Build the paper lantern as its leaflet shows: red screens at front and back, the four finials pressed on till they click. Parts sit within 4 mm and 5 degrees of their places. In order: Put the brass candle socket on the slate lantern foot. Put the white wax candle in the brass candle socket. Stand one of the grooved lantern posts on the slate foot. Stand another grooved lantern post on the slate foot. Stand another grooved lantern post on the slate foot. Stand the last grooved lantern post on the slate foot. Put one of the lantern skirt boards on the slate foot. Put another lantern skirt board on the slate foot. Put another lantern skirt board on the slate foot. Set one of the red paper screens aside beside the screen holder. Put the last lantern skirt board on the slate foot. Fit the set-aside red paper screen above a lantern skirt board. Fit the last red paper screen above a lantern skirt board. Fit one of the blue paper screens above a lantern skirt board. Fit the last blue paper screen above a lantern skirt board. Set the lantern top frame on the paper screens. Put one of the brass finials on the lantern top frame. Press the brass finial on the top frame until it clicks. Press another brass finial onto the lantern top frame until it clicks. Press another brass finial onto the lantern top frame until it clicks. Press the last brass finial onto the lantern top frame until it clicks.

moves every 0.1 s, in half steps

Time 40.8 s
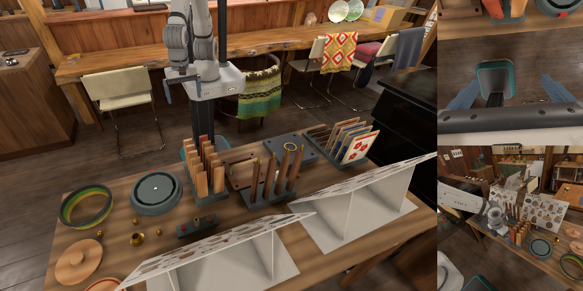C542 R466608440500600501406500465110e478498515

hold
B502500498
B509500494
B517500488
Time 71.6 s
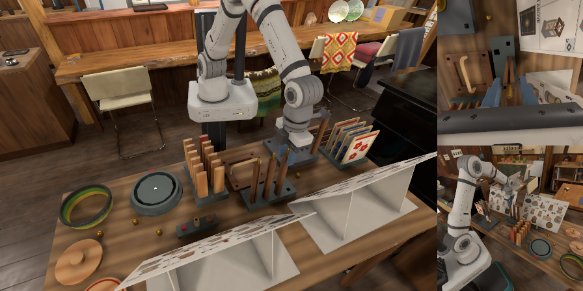C542 R553620365500600500535500406032e520513436

hold
hold
R500500500500500500468
hold
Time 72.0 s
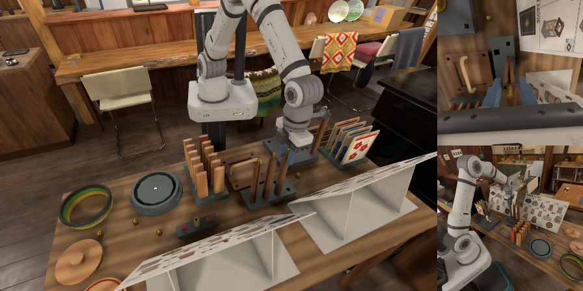C542 R553620365500600500535500406026e520513436

hold
hold
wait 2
R499496502
R499478502
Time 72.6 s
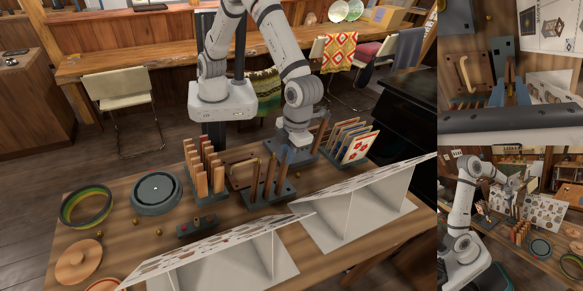C542 R553620365500600500535500406017e520513437

R501458503
R506452513
R513458529
R522472557500502500500
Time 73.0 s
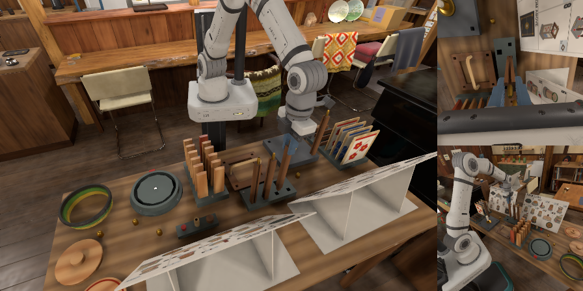C542 R554611368500600500535500406017e518509442

R532484582
R539494603
R543498607502502501500
R540498601
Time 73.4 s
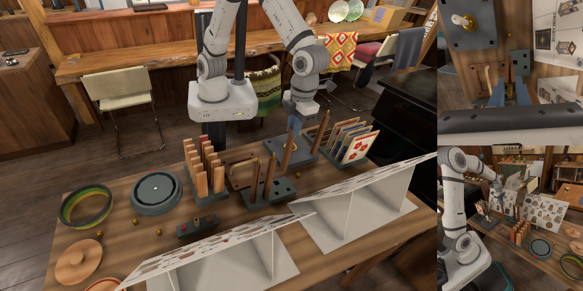C542 R561610385500600499534499406017e519503454

R534500588
R524504565501502498500
R515508544
R508508521
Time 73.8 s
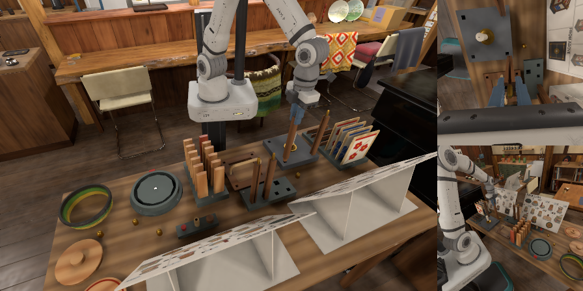C542 R567610402500600500532500405017e519500462

R504508509
hold
hold
hold
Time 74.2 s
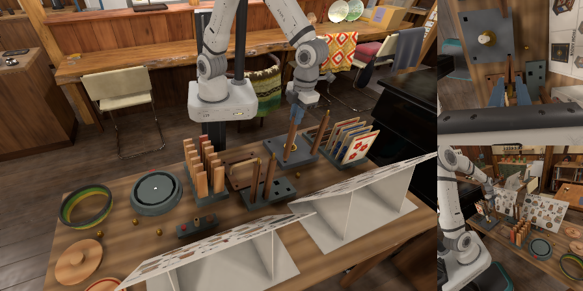C542 R568611404500600500532500405017e519500462

R503504502
R504510505
R504518505
R502524501
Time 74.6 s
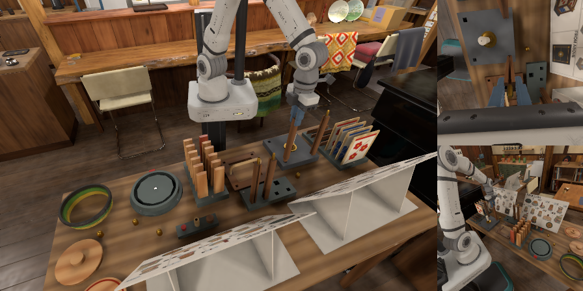C542 R569614404500600500532500405017e520501461

R500528500
R500526500
R500514500
R500504500
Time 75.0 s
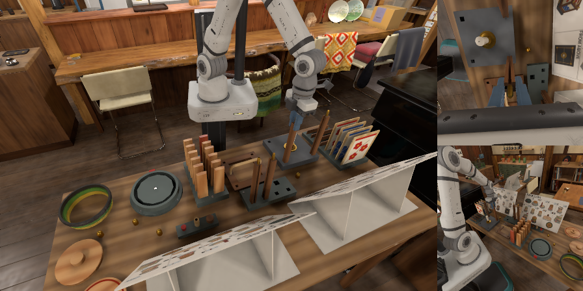C542 R569619404500600500532500405017e522502459

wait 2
R500500500500500500515
hold
R500498500
hold
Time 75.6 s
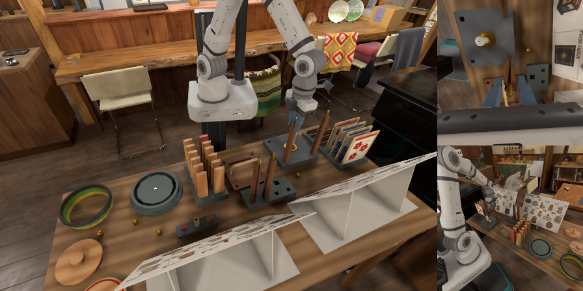C542 R569619404500600500532500405028e522502459

hold
hold
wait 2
R500472500
R498444499
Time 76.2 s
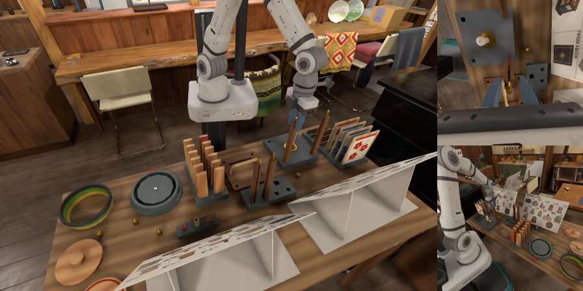C542 R569617404500600500532500405032e521501460

R495432497
R488438488
R470458464
R451478438500498500500
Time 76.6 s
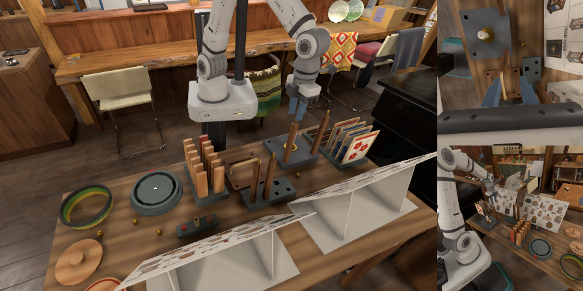C542 R566604401500600500532500405032e516499463

R431492417
R420498401
R413500397499498502500
R413502397
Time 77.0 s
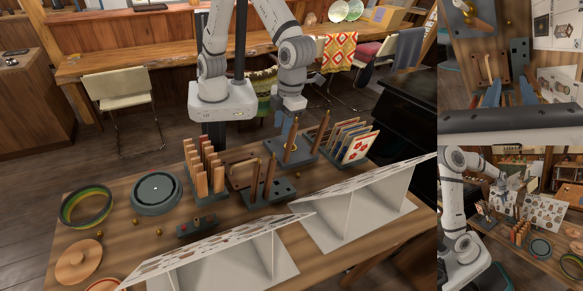C542 R548603379500600500534500406032e513501454

R415502396
R420504401
R433514418499498502500
R450528440
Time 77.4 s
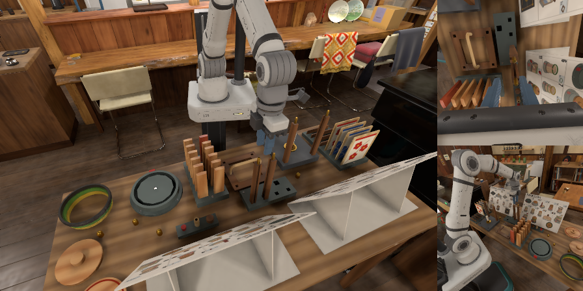C542 R532605360500600501535501406032e509507441

R473546467
R489562487
R498566499
R500556500
